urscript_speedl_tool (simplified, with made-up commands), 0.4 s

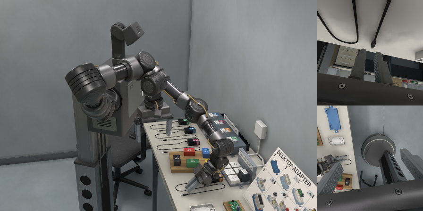R -11 692 1183, 0 100 0, -92 0 -39, 110. L 159 1139 1439, -69 70 -17, 24 0 -97, 17. Base. Camera 1179, 1 43 90, 100 -1 0

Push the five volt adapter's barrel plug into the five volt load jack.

right: speedl(in_tool([0.000, 0.000, 0.000, 0.00, 0.00, 0.00]), a=5)
right: rq_move(0)
left: speedl(in_tool([0.018, 0.006, 0.044, 0.01, 0.01, 0.02]), a=5)
left: rq_move(216)
set_base([0.000, 0.000, 0.000])
